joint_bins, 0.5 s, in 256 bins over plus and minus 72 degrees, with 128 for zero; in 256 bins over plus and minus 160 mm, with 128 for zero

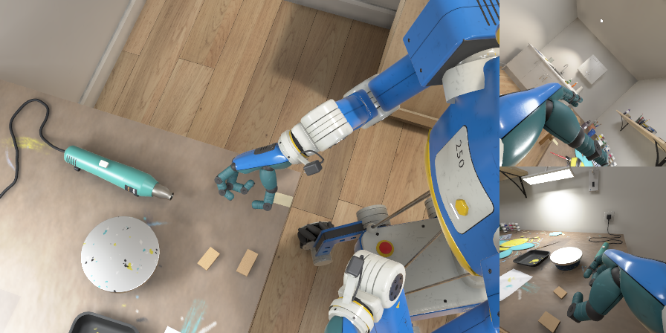R joints 13 14 -22 138 1 -90 77, 503 -58 110, 36 60 -72, 88 -48 3, 21, tips 17 22 107, 17 72 108, 6 43 74. L joints 24 14 -13 142 -59 -89 114, 513 288 353, 98 15 10, 16 -98 -10, 96, tips 15 12 123, 21 -106 124, 4 -106 125. Torso joints 483. Base. Camera 559 344 1239, -7 -39 -92, -99 17 0

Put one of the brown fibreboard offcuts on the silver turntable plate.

143 120 100 105 105 102 142 56 128 128 128 128 128 128 128 128 128 128 128 128 128 128 128 128 255 128 128 128 128 128 128 128 128 128 128 128 128 128
